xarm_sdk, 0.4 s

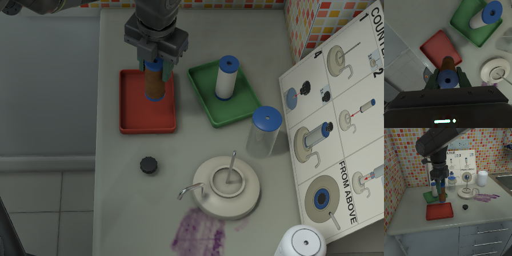R 535 128 158, -1 0 -100, 54 -84 0, 41. Camera 181 -508 1122, 31 43 -85, 86 -50 6
arm.set_servo_cartesian([535.2, 127.5, 157.5, -179.9, 0.5, 32.7])
arm.set_gripper_position(318)

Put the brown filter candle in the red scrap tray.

arm.set_servo_cartesian([530.0, 156.4, 120.7, -179.7, 0.3, 32.8])
arm.set_gripper_position(10)
